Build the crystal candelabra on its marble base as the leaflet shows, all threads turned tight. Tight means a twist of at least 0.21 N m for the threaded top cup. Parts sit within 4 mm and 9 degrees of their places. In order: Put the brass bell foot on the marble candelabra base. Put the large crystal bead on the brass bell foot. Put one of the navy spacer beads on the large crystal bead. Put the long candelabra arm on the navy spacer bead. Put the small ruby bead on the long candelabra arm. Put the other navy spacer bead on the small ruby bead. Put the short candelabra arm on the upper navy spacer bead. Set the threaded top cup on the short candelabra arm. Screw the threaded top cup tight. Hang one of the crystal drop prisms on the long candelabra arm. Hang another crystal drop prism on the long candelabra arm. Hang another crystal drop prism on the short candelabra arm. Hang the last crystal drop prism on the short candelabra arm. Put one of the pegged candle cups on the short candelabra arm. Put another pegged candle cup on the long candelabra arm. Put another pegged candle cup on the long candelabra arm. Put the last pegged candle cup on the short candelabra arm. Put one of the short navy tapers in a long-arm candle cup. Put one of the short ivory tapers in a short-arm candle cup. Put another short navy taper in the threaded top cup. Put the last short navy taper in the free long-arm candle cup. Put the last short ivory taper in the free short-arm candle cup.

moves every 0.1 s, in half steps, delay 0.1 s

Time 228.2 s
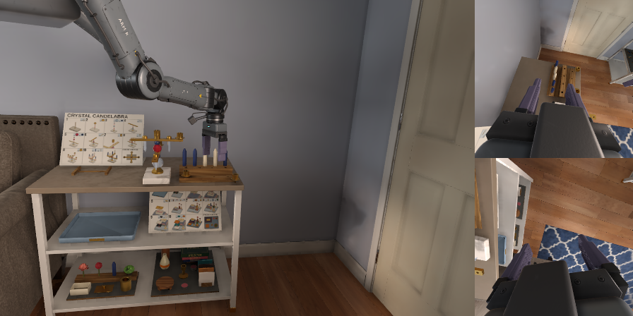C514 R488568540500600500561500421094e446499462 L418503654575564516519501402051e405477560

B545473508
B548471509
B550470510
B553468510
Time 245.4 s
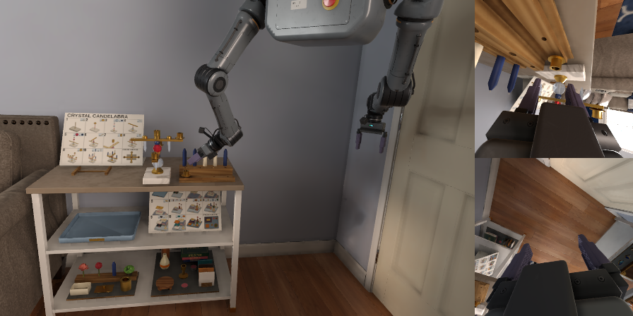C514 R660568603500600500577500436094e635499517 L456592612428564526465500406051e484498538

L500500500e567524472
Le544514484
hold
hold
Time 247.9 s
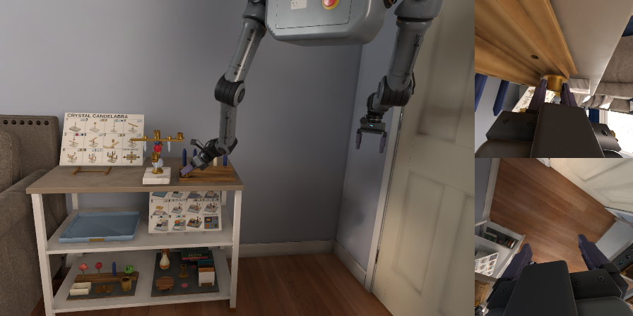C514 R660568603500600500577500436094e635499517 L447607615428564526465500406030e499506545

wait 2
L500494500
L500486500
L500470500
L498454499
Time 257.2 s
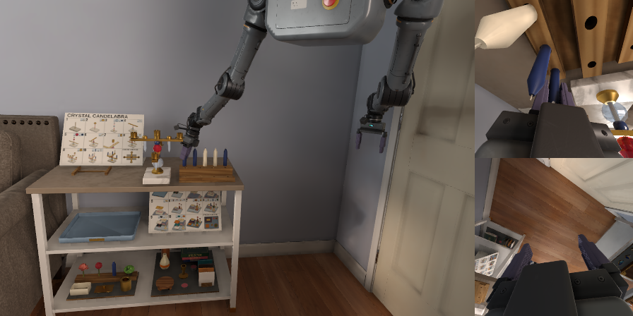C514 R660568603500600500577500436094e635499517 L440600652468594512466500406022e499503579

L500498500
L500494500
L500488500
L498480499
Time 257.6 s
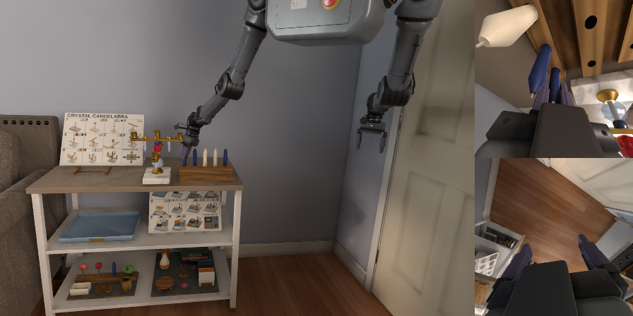C514 R660568603500600500577500436094e635499517 L440599652468594512466500406022e499503578

L497468500
L489454501500498500500
L477442499500494500500
L463428501500492500500
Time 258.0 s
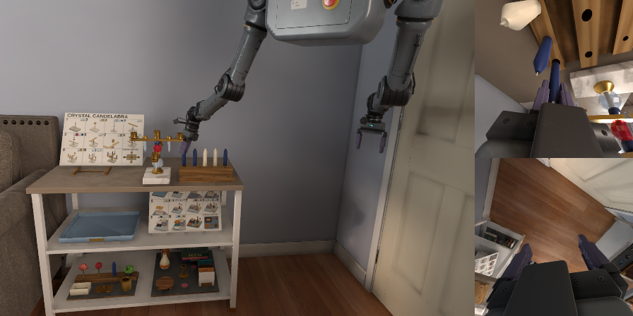C514 R660568603500600500577500436094e635499517 L437588651468594511468500405022e499504573

L453418501500490500500e487496500
L445412501498488499500e482492509
L442412502498486499500e475486515
L436416502500486500500
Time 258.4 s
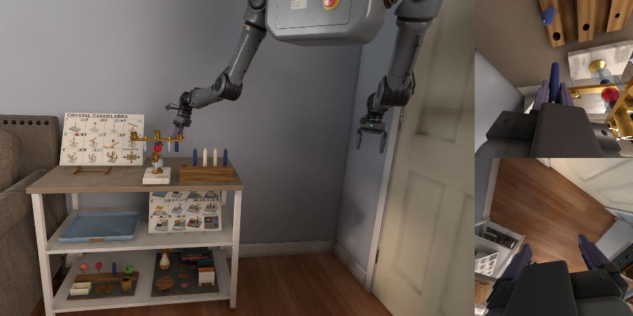C514 R660568603500600500577500436094e635499517 L427572652468594508475500403022e497503574

L432426501500484500500
L435444501499484502500
L440460500499486502500
L456480500500490500500
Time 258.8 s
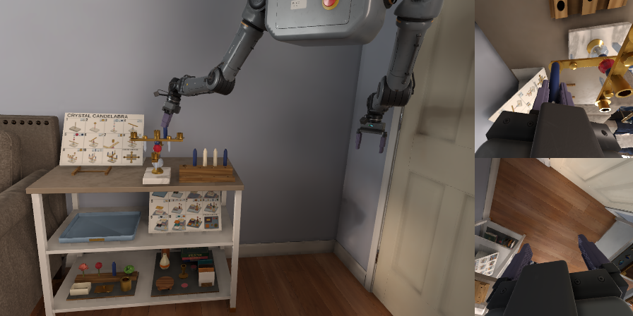C514 R660568603500600500577500436094e635499517 L411557652467594504488500401022e487497580

L470494502500494500500
L484500500
L492498501502498501500
hold
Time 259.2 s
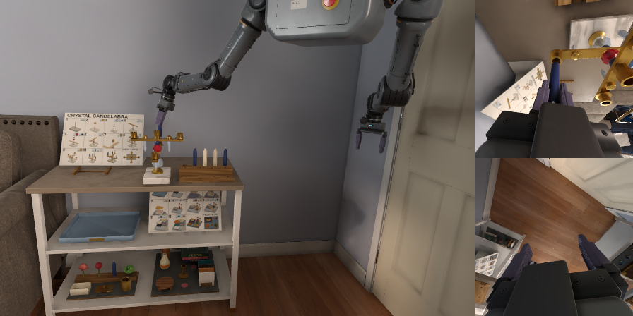C514 R660568603500600500577500436094e635499517 L407556652467594503491500400022e485494582

L500500500
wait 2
L500504500
L500508500498500499500
L500514500
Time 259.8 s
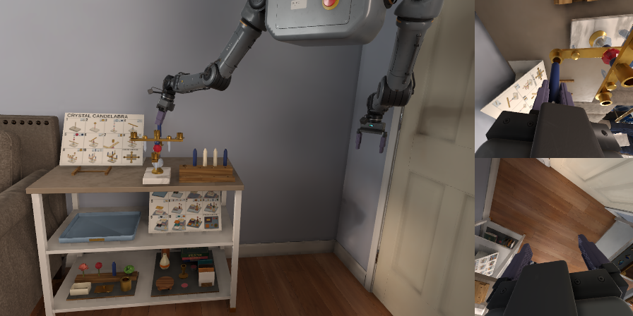C514 R660568603500600500577500436094e635499517 L407556652466594503491500400022e484494583

L498520499
L498522499
L500522500
L499520502
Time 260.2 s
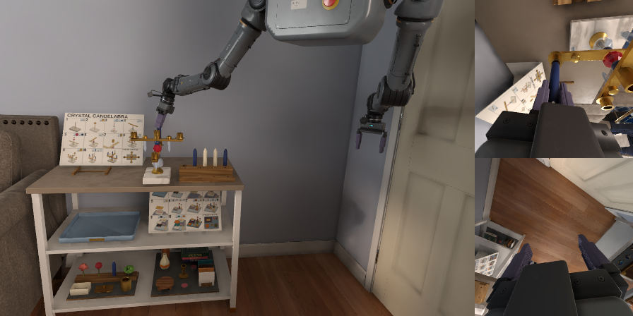C514 R660568603500600500577500436094e635499517 L407560652467594502491499400022e484494584

L500520500
L500520500
L500518500
L500512500
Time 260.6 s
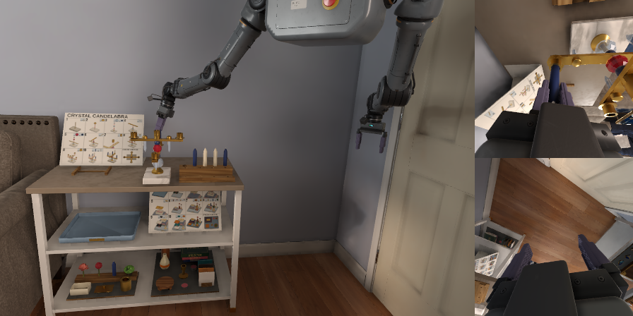C514 R660568603500600500577500436094e635499517 L407565652467594503491500400022e484493585

L500508500
hold
hold
L501504498500500500516
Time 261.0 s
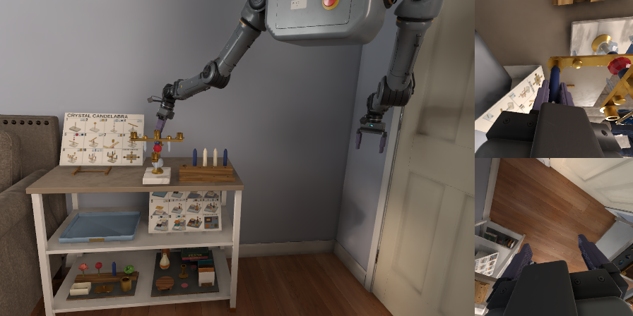C514 R660568603500600500577500436094e635499517 L407566652466594502491499400022e484492585

hold
hold
hold
hold
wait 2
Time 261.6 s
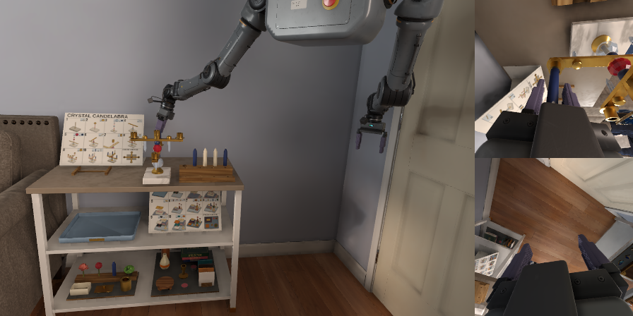C514 R660568603500600500577500436094e635499517 L407567652467594502491499400038e484492585

L503494500
L506486499
L508474499
L514460499
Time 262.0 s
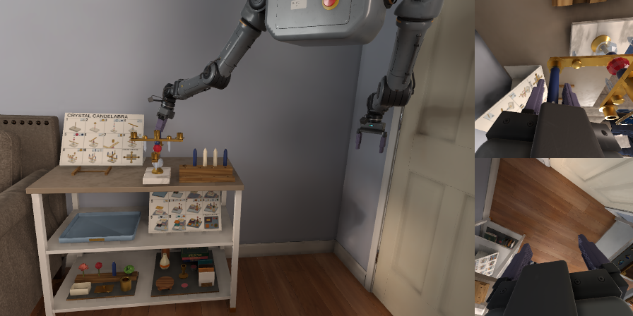C514 R660568603500600500577500436094e635499517 L407565652467594503491500400038e484493584

L523450501501498498500
L533452501504494495500
L544470503506488489500
L559494504510480485500
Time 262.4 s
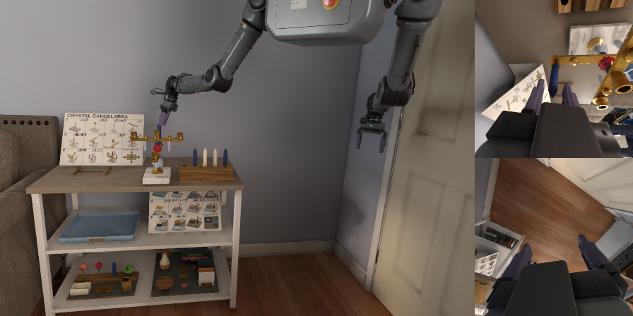C514 R660568603500600500577500436094e635499517 L413554652469595504494502400038e489498580

L576522508513472477500
L589544508516466471500
L598552510517466470500
L601554510515466469500
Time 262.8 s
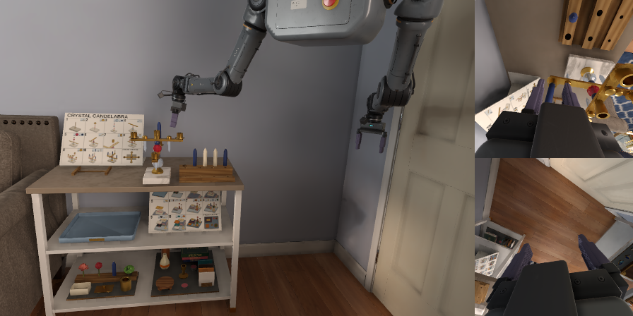C514 R660568603500600500577500436094e635499517 L431560653485598509518512402038e502503582

L603552506511466468500e575512525
L604548505509466466500
L606544503507468467500
L604544499504472467500
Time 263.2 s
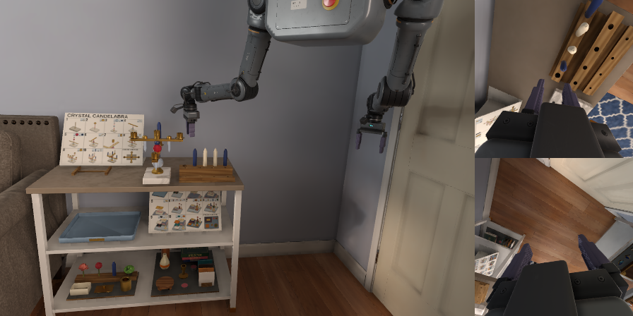C514 R660568603500600500577500436094e635499517 L454571655507598517546512412038e519505587

L592538498503476471500
L578530499502480476500
L554520500500486484500
L531512500499492489500
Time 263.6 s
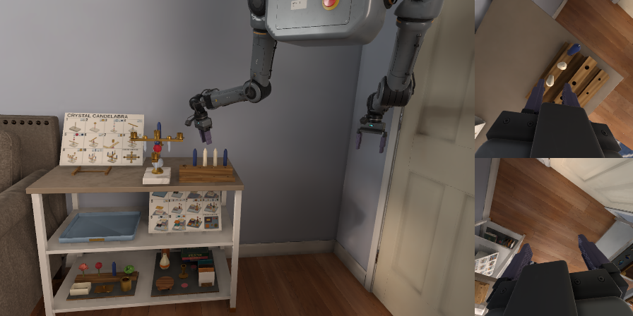C514 R660568603500600500577500436094e635499517 L473579655523595521562503421038e529504589

L514506499499496494500
L506502499500498497500
L504502501
hold
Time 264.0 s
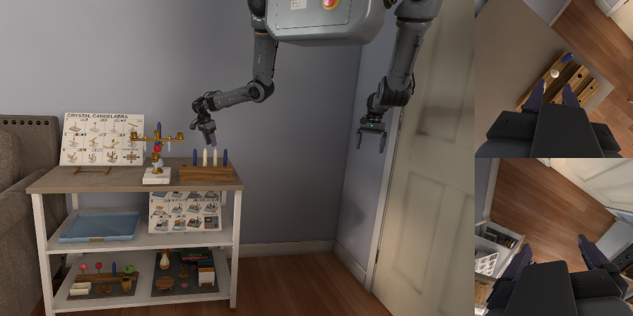C514 R660568603500600500577500436094e635499517 L476580654527594522564500423038e530504589

L500500500
hold
hold
L502510501
L505520504
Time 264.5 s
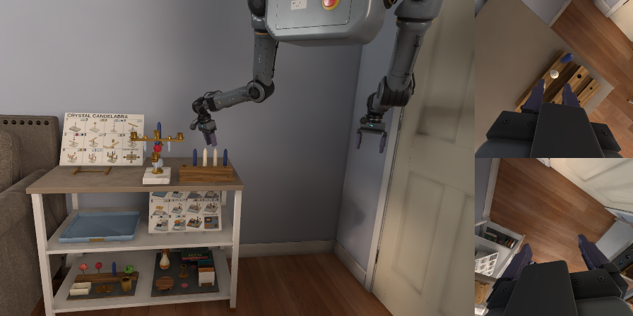C514 R660568603500600500577500436094e635499517 L477581655527594522564500423038e530504590

L509534508
L512548510
L514554514
L514552514
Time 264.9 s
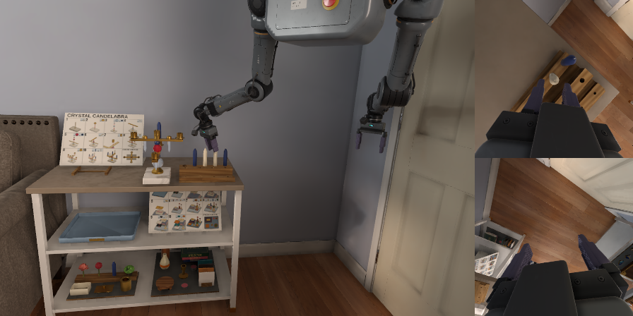C514 R660568603500600500577500436094e635499517 L479591657527594522564500423038e528503592

L512544510
L508534506
L505522504
L503512503
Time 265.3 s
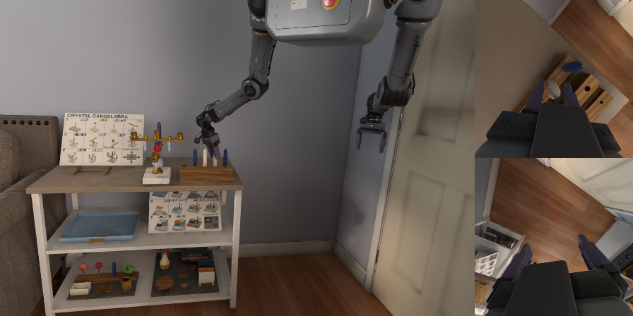C514 R660568603500600500577500436094e635499517 L481599659527594522564500423038e524502594

hold
hold
hold
L500500500502500501474
L500500500
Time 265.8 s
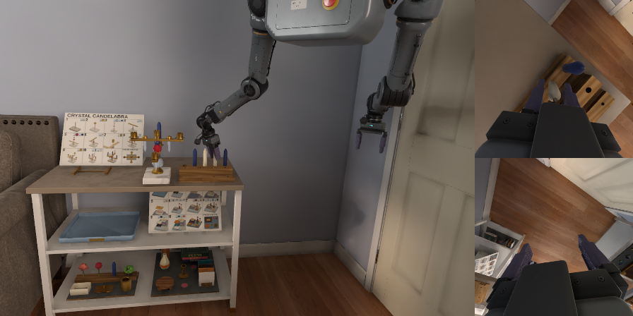C514 R660568603500600500577500436094e635499517 L482599659526594522564500423038e524502594

L500500500
hold
hold
hold
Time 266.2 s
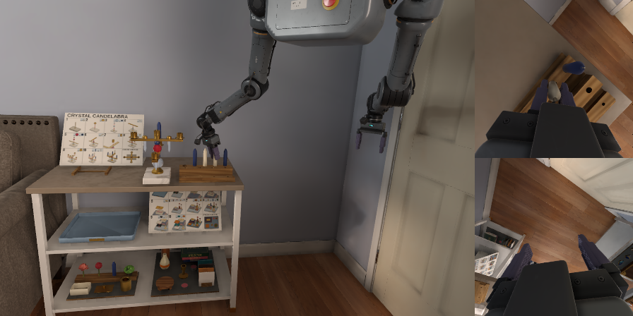C514 R660568603500600500577500436094e635499517 L482599659526594523564501423023e525502594

L500496500
L500492500
L500482500
L499468502e517498501
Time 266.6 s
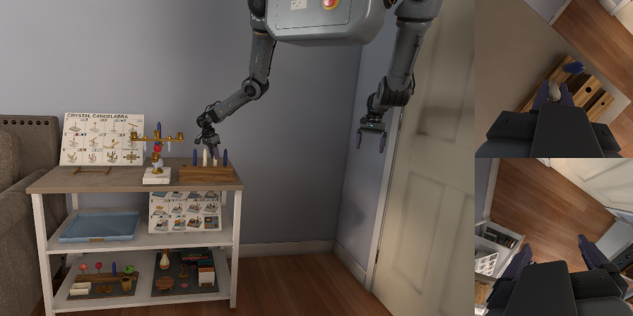C514 R660568603500600500577500436094e635499517 L482598659526594522564501423023e526502594

L496452502500498500500
L492432504501494498500
L482416503503488497500
L472402506504484495500
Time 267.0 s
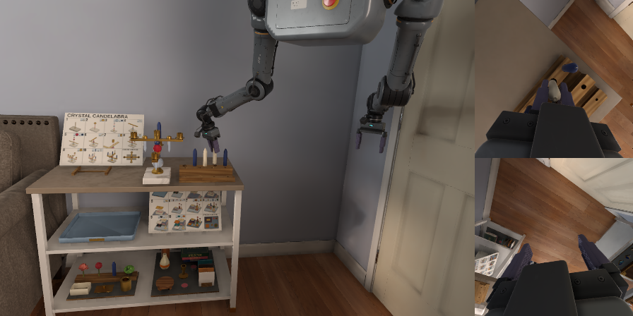C514 R660568603500600500577500436094e635499517 L481588659525594524566501425023e530502593

L461398504505478497500
L446402497507470495500
L433414484505462494500
L419424470505454494500
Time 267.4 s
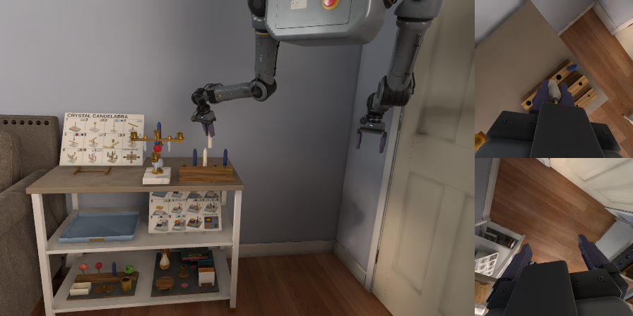C514 R660568603500600500577500436094e635499517 L472566659523592532578502437023e532502592

L415436452502450494500
L420444437499448494500
L428450421497448497500
L436454407493448499500e472524446
